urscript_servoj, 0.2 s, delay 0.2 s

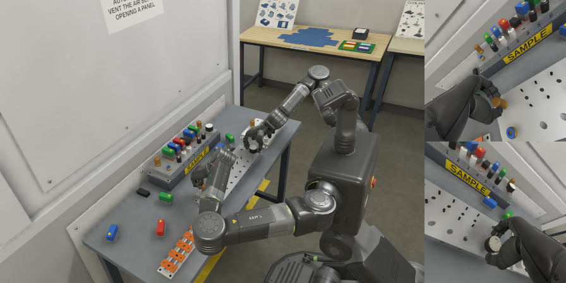R joints 123 47 -114 132 62 -76 96, 440 -162 62, 0 0 -100, 99 -12 0, 43, tips 15 18 125, 24 76 126, 6 76 126, -10 43 56, -22 41 51. L joints 97 48 -85 119 57 -85 75, 502 168 68, 0 0 -100, -100 -6 0, 17, tips 15 -31 124, 24 -64 124, 5 -62 124, -9 -40 61, -21 -40 55. Torso joints 213. Base. Camera -55 893 970, 46 -66 -60, -84 -53 -6
servoj([2.1454, 0.8142, -1.9978, 2.2965, 1.0798, -1.3279, 1.6816]) # right
rq_move(141) # right
set_thumb([0.015, 0.018, 0.125]) # right
set_index([0.024, 0.076, 0.126]) # right
set_middle([0.006, 0.076, 0.126]) # right
set_ring([-0.010, 0.043, 0.056]) # right
set_little([-0.022, 0.041, 0.051]) # right
servoj([1.6896, 0.8385, -1.4754, 2.0747, 0.9922, -1.4801, 1.3010]) # left
rq_move(211) # left
set_thumb([0.015, -0.031, 0.124]) # left
set_index([0.024, -0.064, 0.124]) # left
set_middle([0.005, -0.062, 0.124]) # left
set_ring([-0.009, -0.040, 0.061]) # left
set_little([-0.021, -0.040, 0.055]) # left
set_torso([0.213])
set_base([0.000, 0.000, 0.0000])

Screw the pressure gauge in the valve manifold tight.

servoj([2.1440, 1.0337, -2.0179, 2.2138, 1.3244, -0.8461, 0.6657]) # right
rq_move(143) # right
set_ring([-0.010, 0.039, 0.064]) # right
set_little([-0.022, 0.040, 0.057]) # right
servoj([1.6765, 0.9805, -1.4589, 1.9561, 1.3982, -1.0461, 0.3359]) # left
rq_move(252) # left
set_thumb([0.017, -0.058, 0.113]) # left
set_index([0.022, -0.051, 0.121]) # left
set_middle([0.005, -0.050, 0.119]) # left
set_ring([-0.009, -0.041, 0.057]) # left
set_little([-0.021, -0.041, 0.053]) # left
set_torso([0.212])
